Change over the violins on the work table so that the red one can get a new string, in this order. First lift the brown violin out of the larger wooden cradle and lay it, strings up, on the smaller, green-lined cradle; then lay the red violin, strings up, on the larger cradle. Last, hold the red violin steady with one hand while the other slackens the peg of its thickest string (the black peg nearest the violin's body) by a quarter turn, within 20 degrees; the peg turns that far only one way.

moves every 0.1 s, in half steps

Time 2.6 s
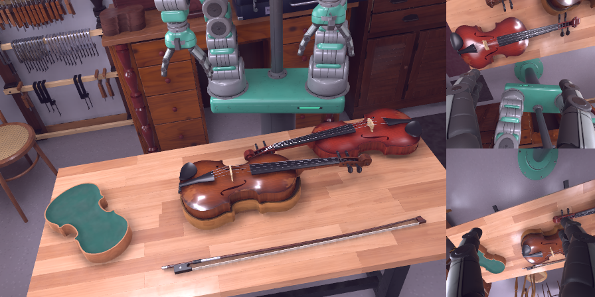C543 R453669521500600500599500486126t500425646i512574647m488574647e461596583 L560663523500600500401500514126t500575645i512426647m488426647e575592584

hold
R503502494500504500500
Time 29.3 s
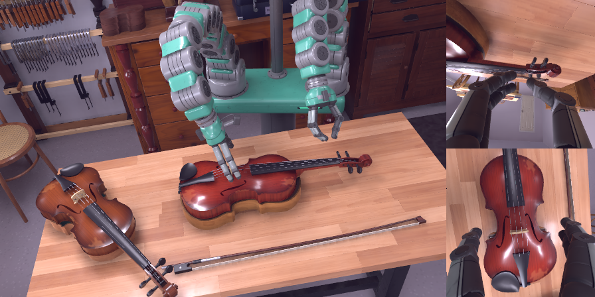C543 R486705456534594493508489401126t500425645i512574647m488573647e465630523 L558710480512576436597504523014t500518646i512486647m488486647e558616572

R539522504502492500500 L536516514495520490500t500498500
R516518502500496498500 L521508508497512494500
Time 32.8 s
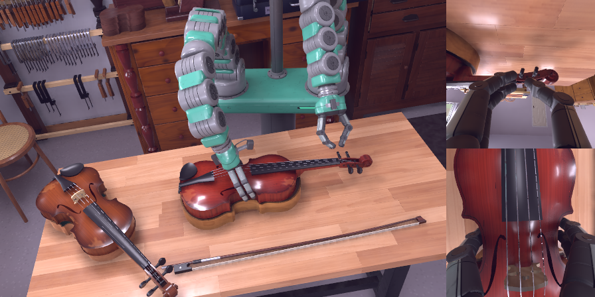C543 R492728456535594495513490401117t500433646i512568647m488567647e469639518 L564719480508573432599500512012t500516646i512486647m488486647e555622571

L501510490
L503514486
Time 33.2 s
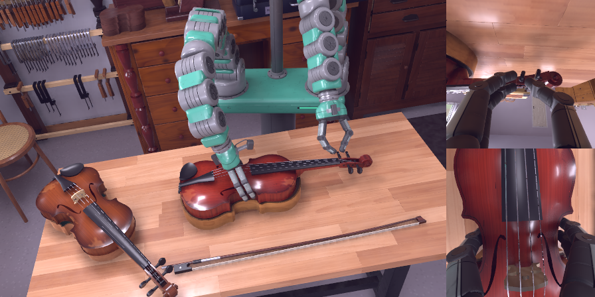C543 R492728456535594495513490401117t500433646i512568647m488567647e469639519 L564722477508573432599500512012t500516646i512486647m488486647e553624567

L503512490
L503508494
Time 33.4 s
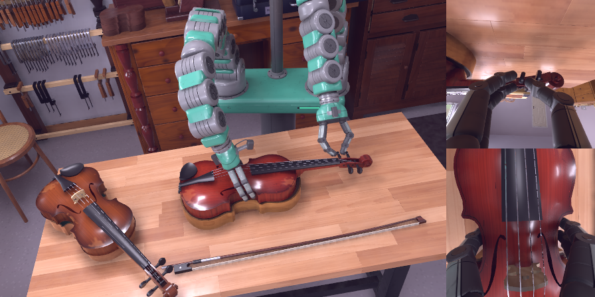C543 R492728456535594495513490401117t500433646i512568647m488567647e469639519 L565723476508573432599500512012t500516646i512486647m488486647e552625565

L502506496
hold
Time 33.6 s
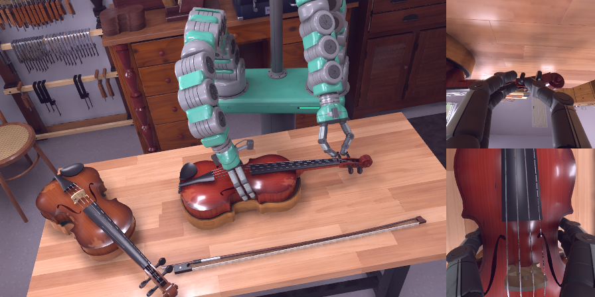C543 R492728456535594495513490401117t500433646i512568647m488567647e469639519 L565724475508573432599500512012t500515646i512486647m488486647e552626565

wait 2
L500500500t500495500i500505500m500505500
hold
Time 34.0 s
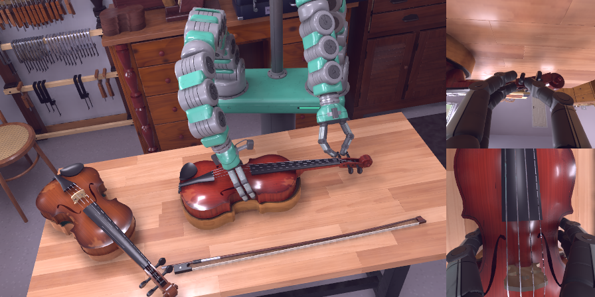C543 R492728456535594495513490401117t500433646i512568647m488567647e469639519 L565724475508573432599500512010t500514646i512487647m488487647e552626564

Lt500495500i500505500m500505500
Lt500500499i500505500m500506500
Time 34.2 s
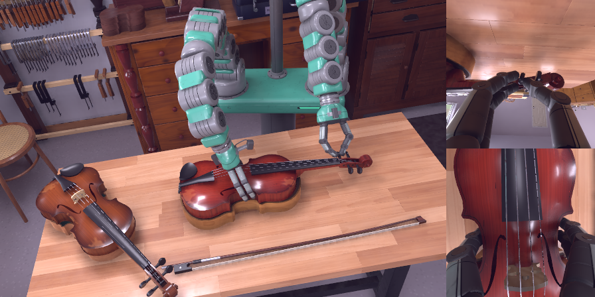C543 R492728456535594495513490401117t500433646i512568647m488567647e469639519 L565723475508573432599500512005t500512646i512490647m488490647e552626564

Lt500501500i500505500m500501500
Lt500494498i500503499m500504498
Lt500484493i500509495m500510495
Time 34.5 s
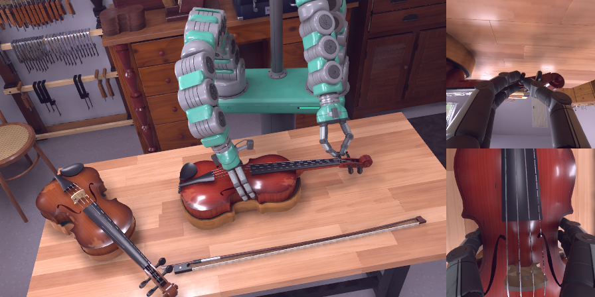C543 R492728456535594495513490401117t500433646i512568647m488567647e469639519 L565723475508573432599500512004t500512646i512493647m488491647e552626564

Lt500476488i500514492m500517492
L500500500500500498500t500475486i500517491m500518491
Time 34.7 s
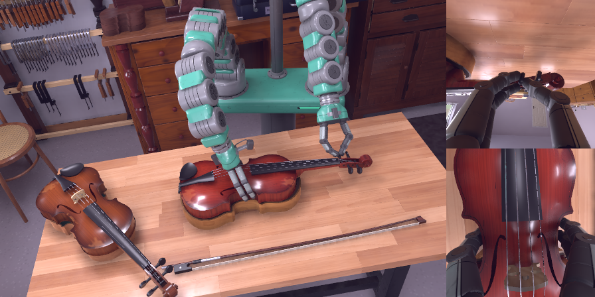C543 R492728456535594495513490401117t500433646i512568647m488567647e469639519 L565723475508573432599500512000t500510645i512493646m488493646e552626564

L498500500501500494500m500516493
L496502498503500486500i500519490m500510496
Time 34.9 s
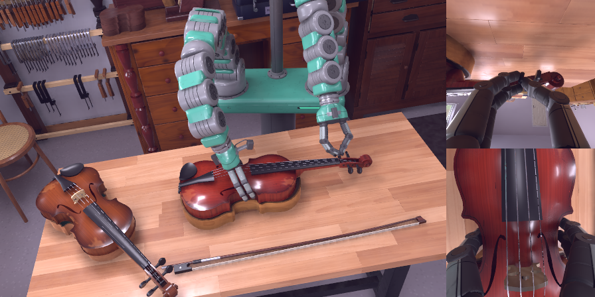C543 R491728456535594495513490401117t500433646i512568647m488567647e469639518 L565723475510573432599498512000t500509645i512492646m488497644e551626565

L496504498504500477500m500509496
L496504498505500471500
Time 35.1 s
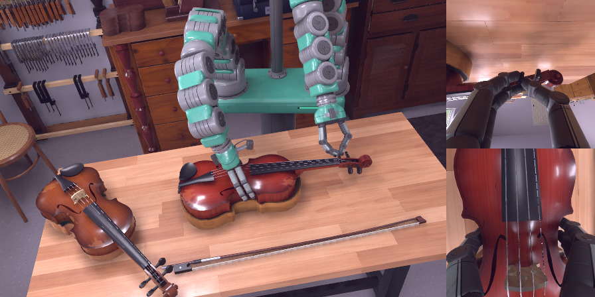C543 R491728456535594495513490401117t500433646i512568647m488567647e469639518 L564723475516573433599490512000t500509645i512492646m488497644e546627565

L494504499504500465500
R502502500t500526503i500476504m500479503 L494504499504500461500
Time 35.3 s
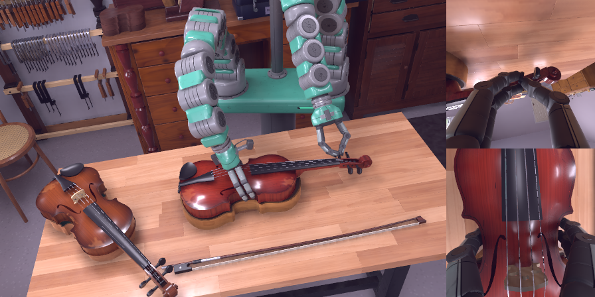C543 R491728456535594495513490401117t500433646i512568647m488567647e469639518 L564724475525571434597478512000t500509645i512492646m488497644e540630565

L494502497506502461500
L494504499506500461500i500520489m500508497
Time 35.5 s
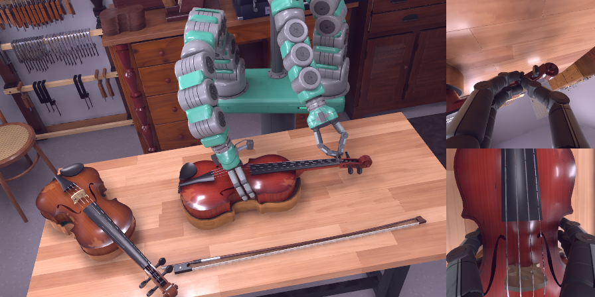C543 R491728456535594495513490401117t500433646i512568647m488566647e469639518 L564724475534568435593464511000t500509645i512492646m488497644e533633565

L494506499506500461500
L494506499504500461500
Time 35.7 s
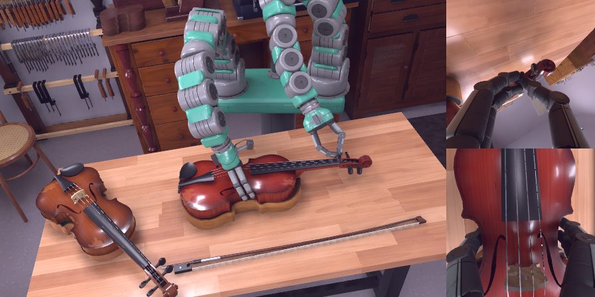C543 R491728456535594495513490401117t500433646i512568647m488566647e469639518 L563724475544564437586450510000t500509645i512492646m488497644e527637565

L494506501504500461500
L496506500506500461500m500507498e450540487
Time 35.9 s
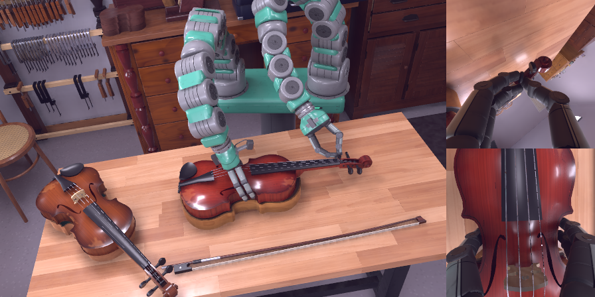C543 R491728456535594495513490401117t500433646i512568647m488566647e469639518 L563724475553557437578438510000t500509645i512492646m488497644e520642565

L496506498506500461500e454540485
L496506498506500461500
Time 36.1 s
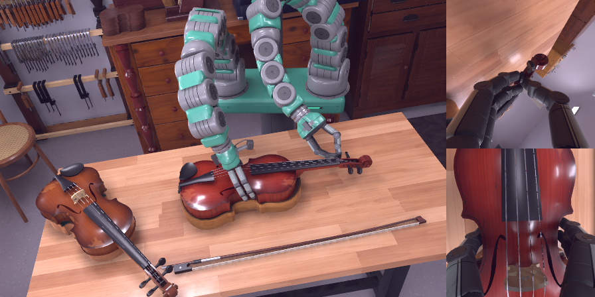C543 R491728456535594495513490401117t500433646i512568647m488566647e469639518 L563724475560551438569428508000t500509645i512492646m488498644e515646563

L496508500506500461500
L498506500504500461500
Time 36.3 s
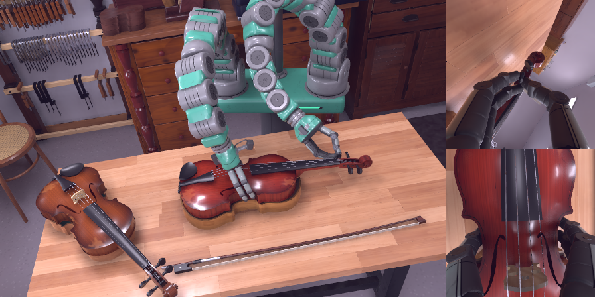C543 R491728456535594495513490401117t500433646i512568647m488566647e469639518 L562725475567542439558418507000t500509645i512492646m488498644e510651562

L498508498504500461500i500521488m500506498
L498508498506498461500
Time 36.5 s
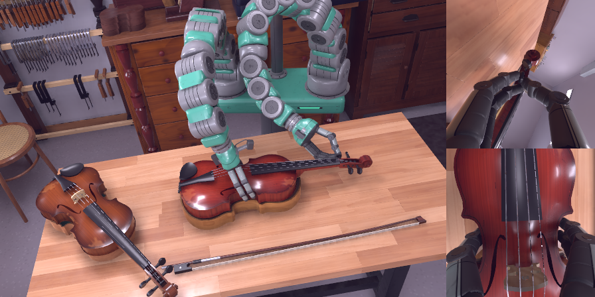C543 R492728456535594495513490401117t500433646i512568647m488566647e469639518 L562725475573533440545411506000t500509645i512492646m488498644e506657561

L498508498506498461500
L500508500506500461500m500505499
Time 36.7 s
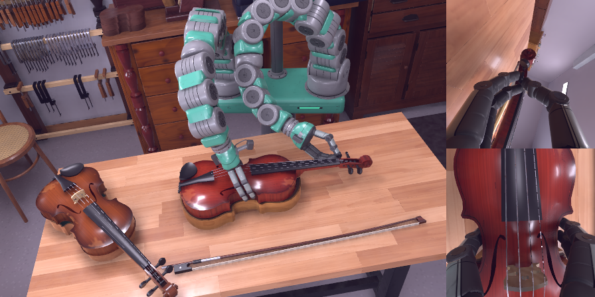C543 R492728456535594495513490401117t500433646i512568647m488566647e469639518 L562726475577523441532405504000t500509645i512492646m488498644e502664559

L500508500506500461500
L500508500504500461500
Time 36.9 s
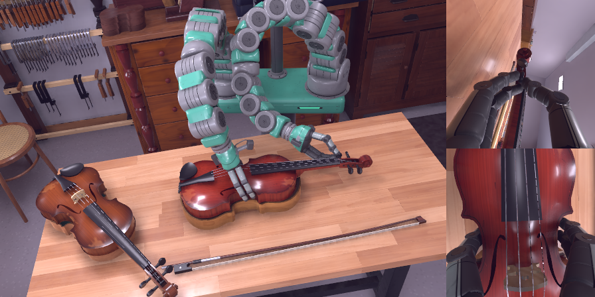C543 R492728456535594495513490401117t500433646i512568647m488566647e469639518 L562726475580513441518402502000t500509645i512492646m488498644e498671559

L500506500505500467500
L500504500503498476500
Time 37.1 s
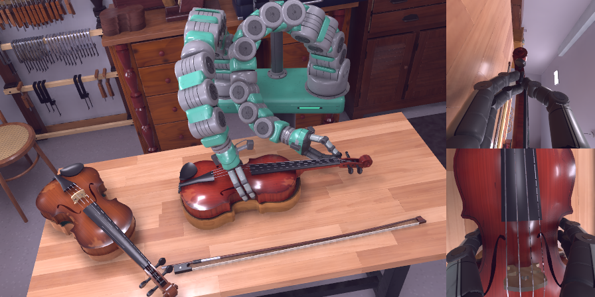C543 R492728456535594495513490401117t500433646i512568647m488566647e469639518 L562726475580504441505400500000t500509645i512492646m488498644e496677558

L500504498502498482500
L500502498501500490500
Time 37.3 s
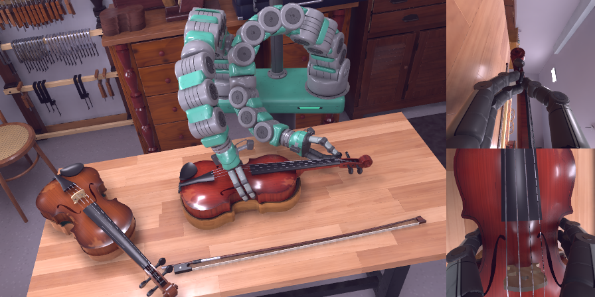C543 R492728456535594495513490401117t500433646i512568647m488566647e469639518 L562727475581499441498400500000t500509645i512492646m488498644e495680557

L500502500t500476486i500522487m500504499
hold
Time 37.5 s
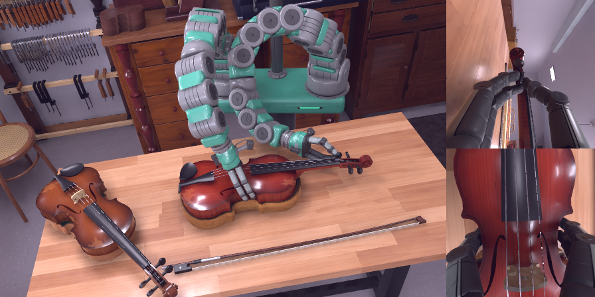C543 R492728456535593495512490401117t500433646i512568647m488566647e469639518 L562727475580498441497400500000t500509645i512492646m488498644e495681557

hold
Lt500482490i500517491m500503499
Lt500494497i500506497m500501500
Lt500501500i500499500m500499500
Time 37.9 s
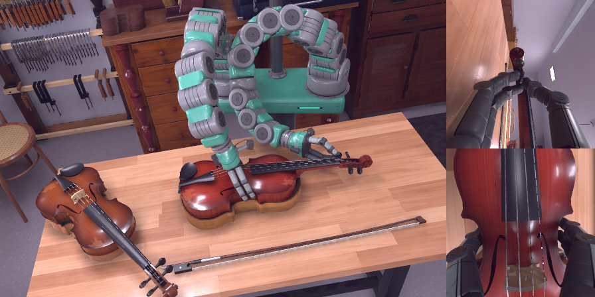C543 R492728456535593495513490401117t500433646i512568647m488566647e469639518 L562727475580498441497400500000t500510645i512492647m488498644e495681557

Lt500501500i500499500m500498500
Lt500501500i500498500m500497500
Lt500501500i500498500m500496501
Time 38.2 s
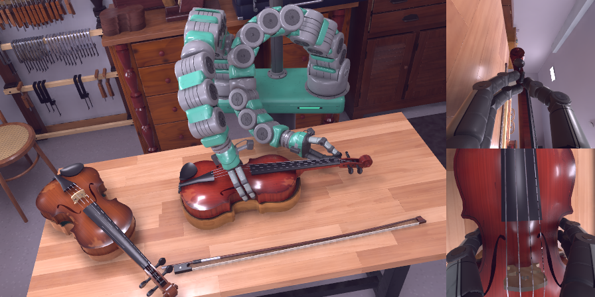C543 R492728456535593495513490401117t500433646i512568647m488566647e469639518 L562727475581498441497400499001t500512646i512491647m488497644e495681557

Lt500505500i500494500m500491501
Lt500509500i500492500m500488502
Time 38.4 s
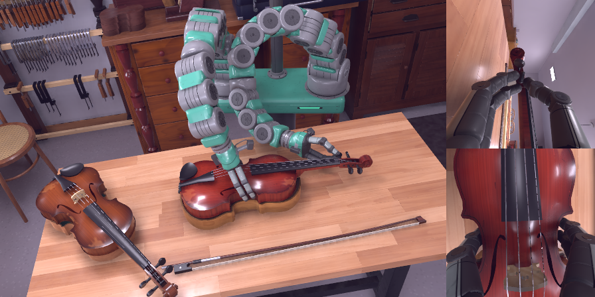C543 R492728456535593495513490401117t500433646i512568647m488566647e469639518 L562727475581498441497400499005t500513646i512489647m488494645e495681557

hold
Lt500504500m500493501
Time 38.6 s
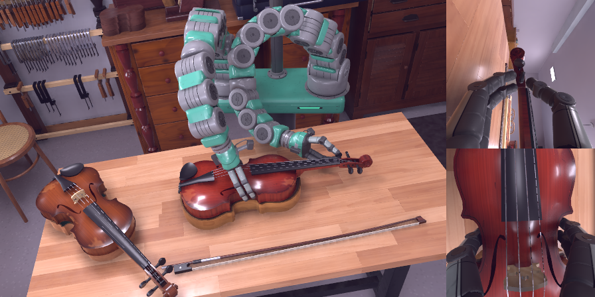C543 R492728456535593495513490401117t500433646i512568647m488566647e469639518 L562727475581498441497400499017t500519646i512484647m488486646e495681557

Lm500496501
Lt500499500
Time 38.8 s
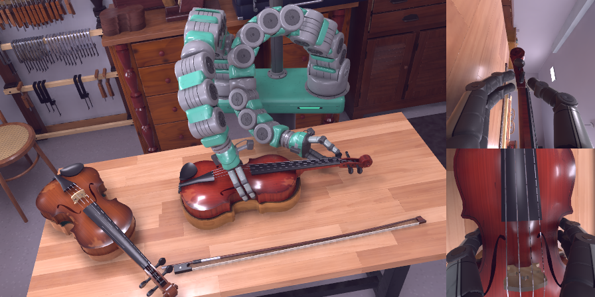C543 R492728456535593495513490401117t500433646i512568647m488566647e469639518 L562727475581498441497400499020t500520646i512482647m488483647e495681557

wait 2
Rt500513503i500488503m500490503 L496498504t500505500i500494500m500494500
Rt500499500i500500501m500500501 L493498511t500511500i500489500m500488500
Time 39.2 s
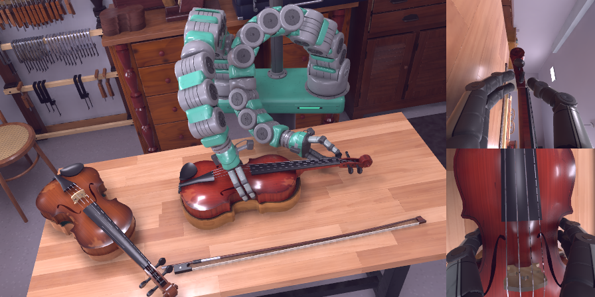C543 R492728456535593495513490401118t500433646i512568647m488566647e469639518 L562727475581498441497400499022t500520646i512481647m488482647e495681557

Ri500501500m500501500 L490494521t500516500i500484500m500483500
Rt500499500i500501500m500501500 L491490529500500502500t500518500i500482500m500481500
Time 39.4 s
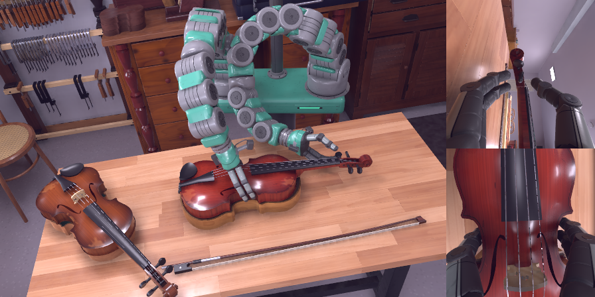C543 R492728456535593495513490401121t500431646i512570647m488568647e469639518 L561726477581498441497400499039t500529646i512473647m488473647e494680559

Rt500499500i500501500m500501500 L503482532499500508500t500515500i500484500m500484500
Rt500498500i500502500m500502500 L521474532497498512500
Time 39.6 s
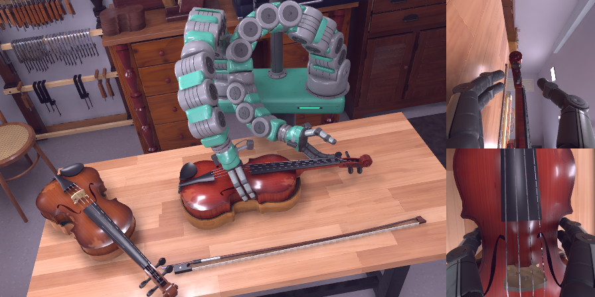C543 R492728456535593495513490401123t500430646i512570646m488569646e469639518 L560725481580500441500400500059t500539646i512463647m488462647e494678564

R500498500t500495500i500504500m500506500 L534470533497498514500
R500494500t500495500i500503500 L536468532500500516500
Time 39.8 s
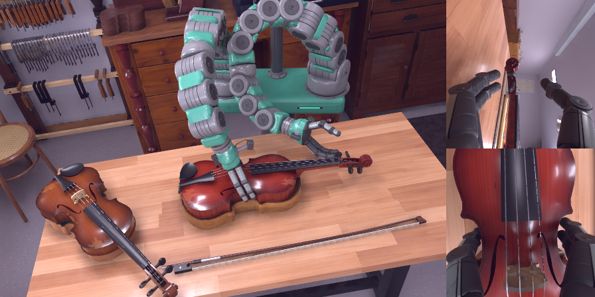C543 R492728456535593495513490401126t500428646i512572646m488571646e469639519 L564721484580504441505400501068t500543646i512458647m488458647e496673568

R500480500m500503500 L538466532500498516500
R500462500 L535472528497498514500
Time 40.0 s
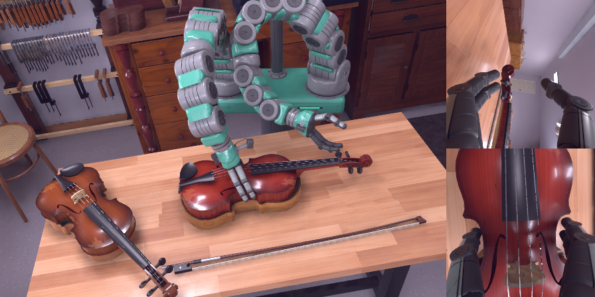C543 R492727456535593495513490401126t500424645i512574646m488575646e469638519 L568718488580509441511401501069t500543646i512458647m488458647e499667572

R500440500t500501500 L526476521497498510500
R500424498 L518486514501498506500
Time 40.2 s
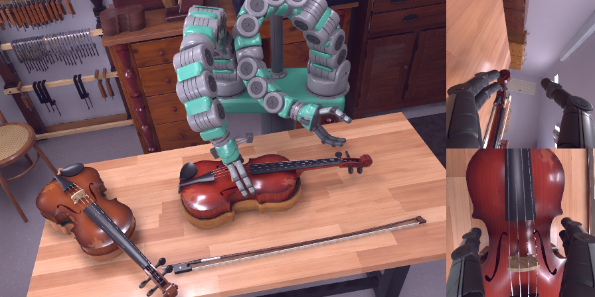C543 R492720456535594495513490401126t500424646i512574646m488574646e469635520 L572715490580511441516401502069t500543646i512458647m488457647e501664575

R500416498 L509494505500500504500
R500420500
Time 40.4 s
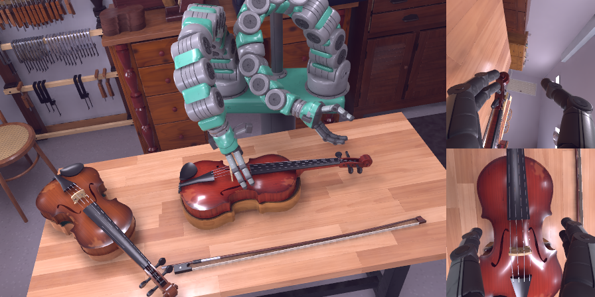C543 R492711456535594494513489401126t500425646i512574646m488574646e468632522 L573714491580513441517401502069t500543646i512458647m488457647e502662576

R500438500
R500462502 L498500500
